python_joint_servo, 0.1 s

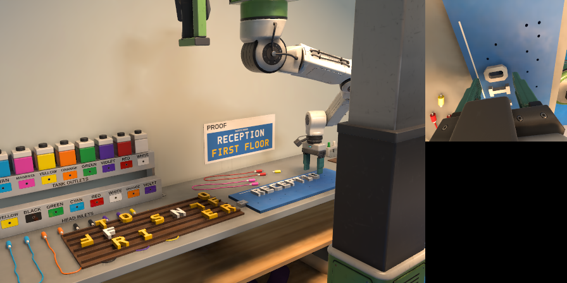R joints 104 80 -126 74 -90 53 -118, 514 -458 900, 0 0 -100, -100 -1 0, 64. Torso joints 605. Base. Camera -553 778 1406, 81 -54 -23, -56 -83 -2
arm.servo_j([1.824, 1.403, -2.196, 1.283, -1.567, 0.927, -2.063])
arm.gripper.move(0.064)
torso.move(0.605)
base.move(0.000, 0.000, 0.000)

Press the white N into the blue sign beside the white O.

arm.servo_j([1.840, 1.482, -2.203, 1.462, -1.599, 0.935, -1.917])
